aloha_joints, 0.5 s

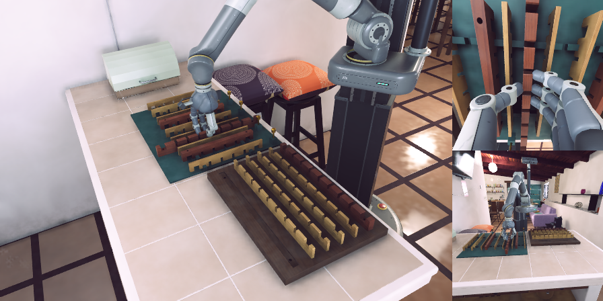R joints 47 47 -5 95 -9 43 59, 421 -462 54, -2 -3 -100, -54 -84 4, 14, tips 0 -20 175, 30 17 178, 0 17 178, -30 16 178. Torso joints 862. Base. Camera 1379 244 794, -68 -45 -58, -51 86 -6
[0.829, 0.826, -0.082, 1.659, -0.153, 0.751, 1.029, 0.09, 0.000, -0.020, 0.175, 0.030, 0.017, 0.178, 0.000, 0.017, 0.178, -0.030, 0.016, 0.178, 0.862, 0.000, 0.000, 0.000]

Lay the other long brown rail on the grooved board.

[0.816, 0.743, -0.096, 1.672, -0.173, 0.834, 1.004, 0.00, 0.000, -0.007, 0.170, 0.030, 0.010, 0.175, 0.000, 0.010, 0.175, -0.030, 0.009, 0.175, 0.863, 0.000, 0.000, 0.000]
